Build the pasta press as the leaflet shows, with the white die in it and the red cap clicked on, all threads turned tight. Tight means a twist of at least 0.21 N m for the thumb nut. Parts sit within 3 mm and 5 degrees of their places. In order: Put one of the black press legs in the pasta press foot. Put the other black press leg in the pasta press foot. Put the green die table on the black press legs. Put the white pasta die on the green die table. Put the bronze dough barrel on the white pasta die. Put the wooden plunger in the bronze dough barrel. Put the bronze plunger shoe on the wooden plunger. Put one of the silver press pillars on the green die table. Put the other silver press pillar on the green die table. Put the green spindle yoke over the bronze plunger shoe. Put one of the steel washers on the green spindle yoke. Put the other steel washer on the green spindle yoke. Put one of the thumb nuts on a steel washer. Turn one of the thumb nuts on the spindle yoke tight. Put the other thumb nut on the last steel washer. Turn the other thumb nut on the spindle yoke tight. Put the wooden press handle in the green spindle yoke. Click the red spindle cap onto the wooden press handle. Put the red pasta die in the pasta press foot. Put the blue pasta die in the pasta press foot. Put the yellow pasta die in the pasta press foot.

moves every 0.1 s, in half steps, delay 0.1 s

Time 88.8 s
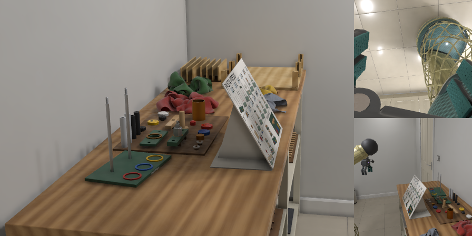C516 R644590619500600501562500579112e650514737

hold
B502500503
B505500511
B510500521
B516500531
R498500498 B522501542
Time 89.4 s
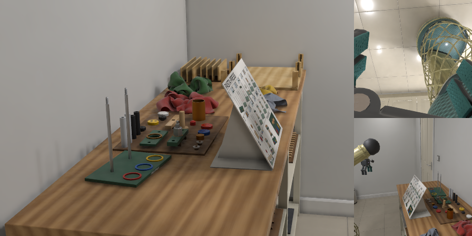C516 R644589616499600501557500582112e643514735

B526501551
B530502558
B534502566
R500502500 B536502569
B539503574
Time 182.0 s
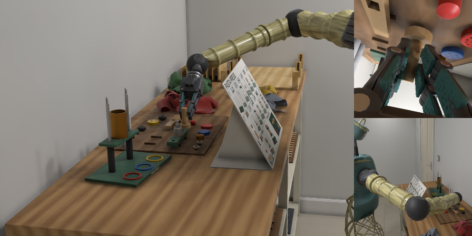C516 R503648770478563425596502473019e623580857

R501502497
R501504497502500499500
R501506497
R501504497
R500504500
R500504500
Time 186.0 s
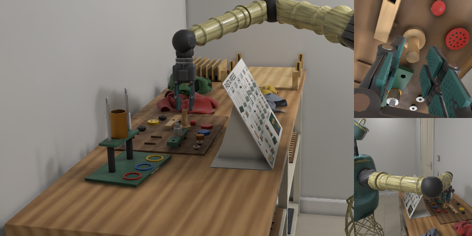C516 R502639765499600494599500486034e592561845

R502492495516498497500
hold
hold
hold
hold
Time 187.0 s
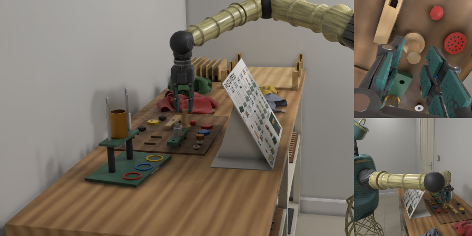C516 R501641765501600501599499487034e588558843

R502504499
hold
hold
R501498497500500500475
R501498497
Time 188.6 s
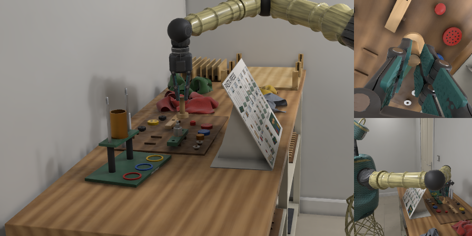C516 R498627759500600500600500504016e584553840

R475466458500462500500
R475464458500462500500
R476464460500462500500
R475464458500462500500e469482474
R477466458500464500500
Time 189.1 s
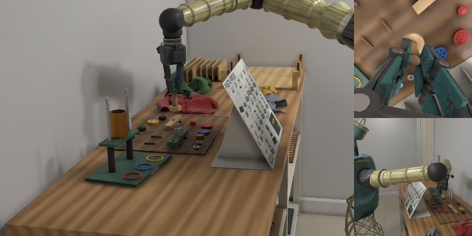C516 R492617748501600501592499540016e575546831

R476466460500464500500
R475464458498462501500
R477464458498462501500
R477464458501462502500e468482466
R475464458501464502500e471484469
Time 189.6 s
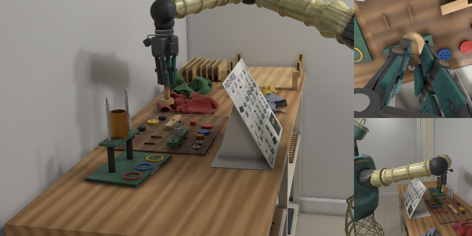C516 R486608737501600500572499569016e567540822

R475466458500464500500e470484467
R476466460500462500500e472482466
R478464459500462500500e472484466
R478464459500464500500
R477466458501464502500
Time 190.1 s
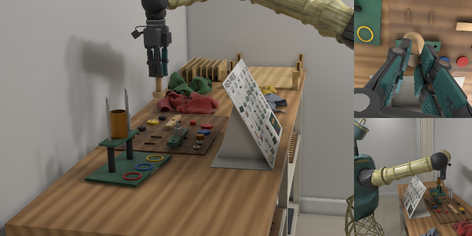C516 R479598726501600501543499590016e559536813

R475466458501462502500
R476464460500462500500
R477464458500462500500e472492462
R475466458500462500500
R476466460500462500500
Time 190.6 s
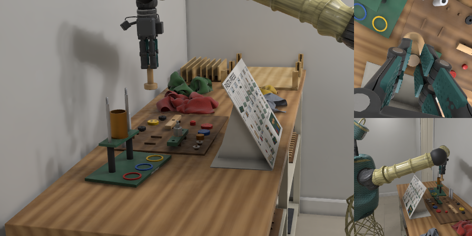C516 R473589714501600501509499600016e552532802

R477464458501464502500
R477468458501464502500
R476472460500462500500e476496460
R476478460500462500500e476500460
R476482460501462502500e475498458
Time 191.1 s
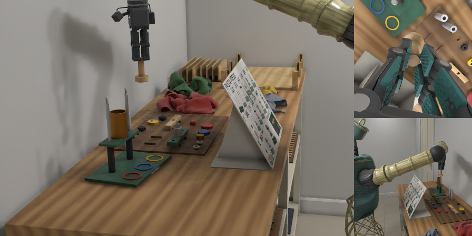C516 R466580703501600501473499596016e546529790

R475482458501462502500
R477486458500464500500
R478494459500464500500
R476500460500462500500
R476502460499462503500e477512462
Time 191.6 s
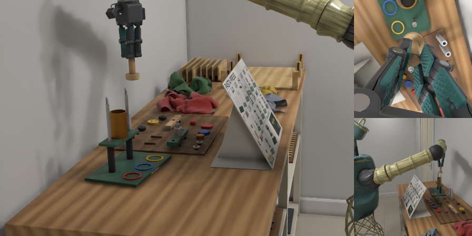C516 R460577692501600502441499581016e540528778

R475506458499464503500
R475512458500464500500
R475520458500462500500
R475532458501462502500
R477544462501464502500e479530466
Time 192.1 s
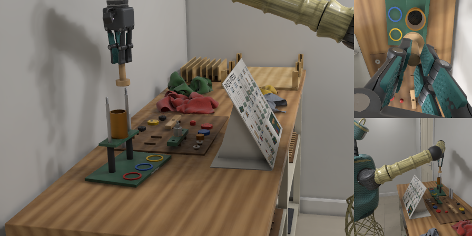C516 R453581681500600502416500555016e535532766

R484556472500472500500e481536478
R489564481498484501500e487530490
R496546491498492501500e493520499
R501522497e496514502
R502506499
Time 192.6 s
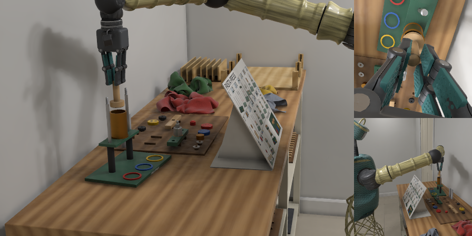C516 R450595675500600502408500538016e531539762

hold
hold
hold
R500502500
R501508502501500502500
R501510502
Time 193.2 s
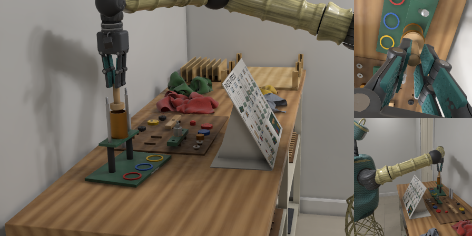C516 R450596676500600502408499538016e532540763

R503510501
R502510499
R501510497
R501510497
R502510499
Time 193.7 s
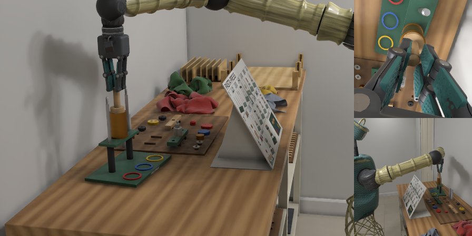C516 R450599676500600502408499538016e531540763

hold
hold
hold
R501520497
R499540498e494520502
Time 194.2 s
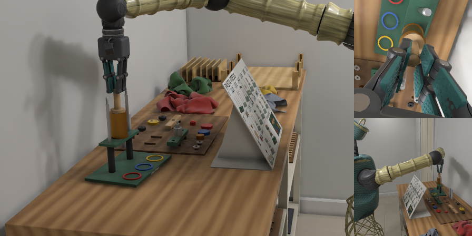C516 R450601676499600502408499538016e531541764

R500552500e493528503
R500550500e495524504
R502540499e496516502
R502524499e499508503
R502514499e498506501
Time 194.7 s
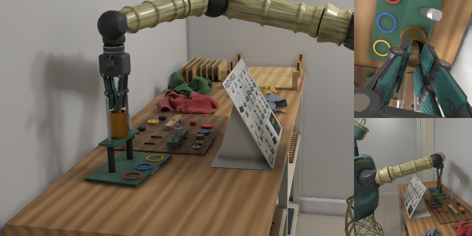C516 R450613676500600502408499538016e530546764

R500510500e497506499
Re497506499
hold
hold
R501500497500500500511
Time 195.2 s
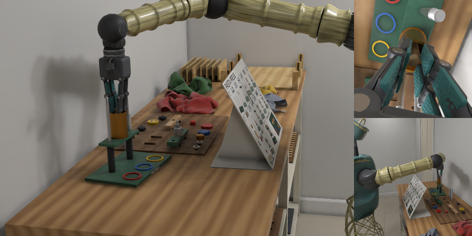C516 R450614676500600502408499538016e530548764

hold
hold
R502498499
hold
hold
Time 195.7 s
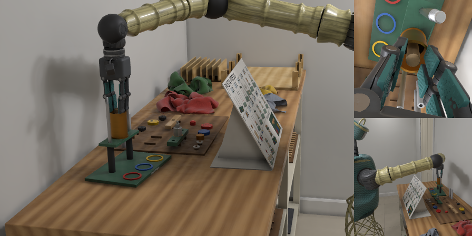C516 R450615676500600502408499538027e530548764

R500500500
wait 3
R502472499
R503444501500500500503
R512420508e511466510
R526412519500500500509e518464527
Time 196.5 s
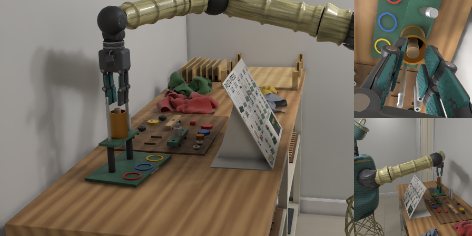C516 R451604677500600502408499538030e531543765

R545428539e528468553
R563456555500500500504e535480576
R572488565e541492589
R575512568e544500590
R574532566e542512586
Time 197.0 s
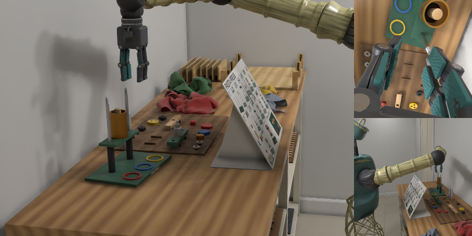C516 R467595692498600501408498538041e541538786

R572544560e542520582
R569554559e540530576
R567558558
R564560557
R565560555
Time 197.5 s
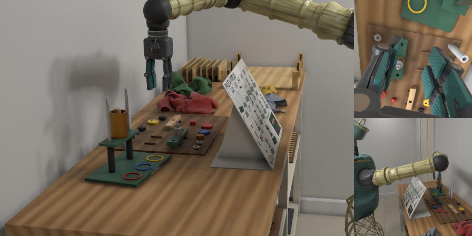C516 R485609708499600501408498538041e552544807

R565558555e545538563
R564556557499500498500
R564558557
R565558555
R563558553
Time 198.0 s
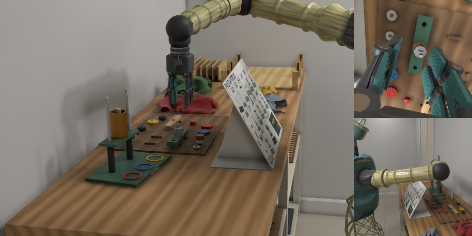C516 R502625724499600501408499538041e565553825

R559562551e555536552
R551568543e543540538
R539574533e532538529
R524572520499500498500
R512564508
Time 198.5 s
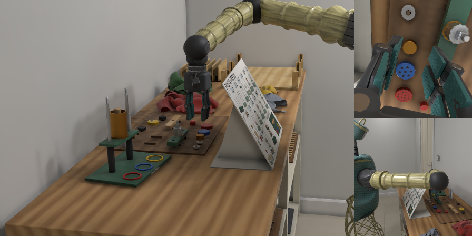C516 R513644735500600500408500538041e576563835

R505542502
R503522501
hold
hold
hold
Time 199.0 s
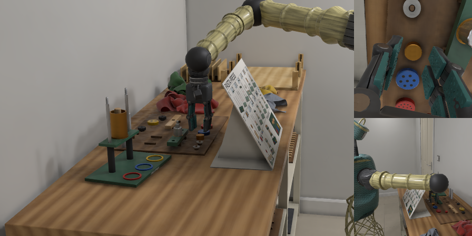C516 R514650736500600500408500538041e576564835

R499500498
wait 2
R501514497
R502528499
R500530500
R500524500
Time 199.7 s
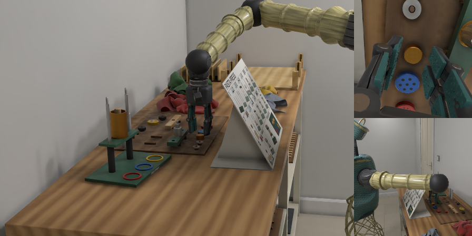C516 R514654736500600500408500538041e574565834

R499516498500502500500
R499510498
R499504498500500500500
hold
R502500499
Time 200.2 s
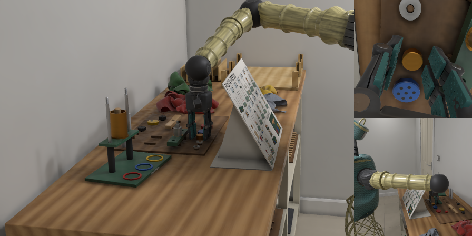C516 R514658736501600500408500539041e574566834

R502500499500500500475
hold
hold
hold
hold
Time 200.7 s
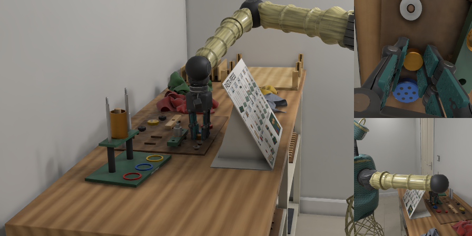C516 R514658736501600500408500539024e574566834

hold
R499482498
R499462498
R496434495e509488505
R490414487e498484496
R473412473
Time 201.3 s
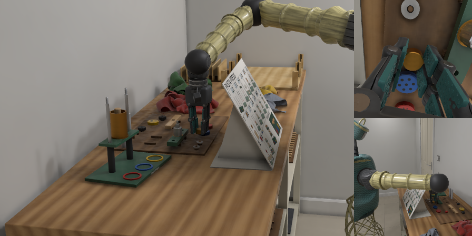C516 R513648735500600500408500539024e575563835

R455418456
R442428447
R438430444
R439434444e445468443
R438434442501500502500e446470441
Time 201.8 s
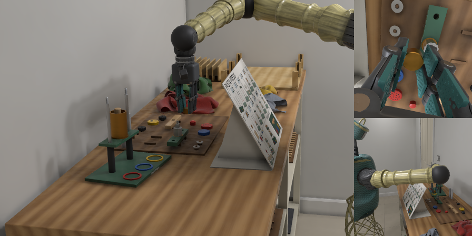C516 R500627723501600500408501539024e562553821

R438436442e450466441
R438434442e451468436
R438434442
R438436444
R438434442e460468432
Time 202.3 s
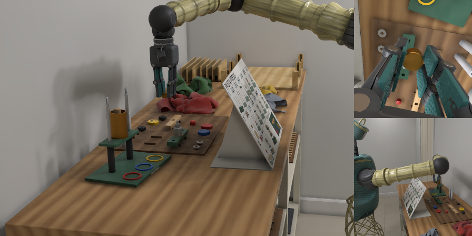C516 R483609707501600501408501539024e549543803

R436436443e461472430
R434444439501500502500e460476424
R431452436e460478417
R427472433e457488412
R424492431e457498407
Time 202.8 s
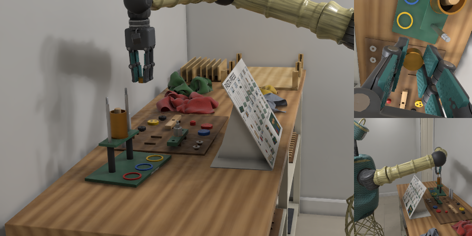C516 R465594690501600501408500539024e538537780

R429524437e461514415
R440548448e468526431
R462564468e478530459
R483564486e487530486
R494546496
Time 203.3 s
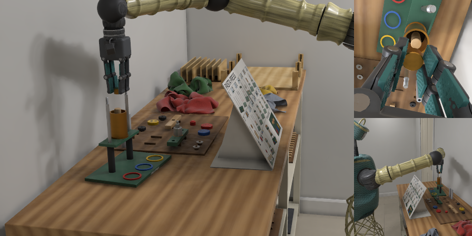C516 R450604676501600501408500539024e531544764

R500524500
R502510499
hold
hold
hold
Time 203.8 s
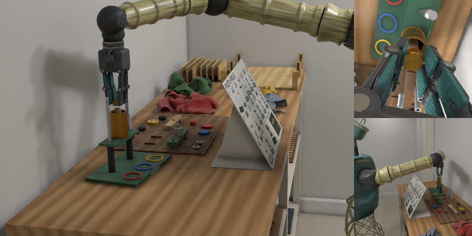C516 R450609676500600501408500539024e530545764

hold
hold
R501500502
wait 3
R501500497
R501504497
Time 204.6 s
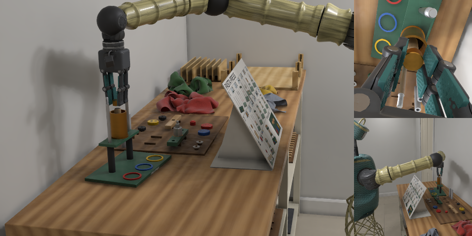C516 R450609676500600501408500539024e530545764

R502508499
R502510499
R499510498
R499508498
R502508499
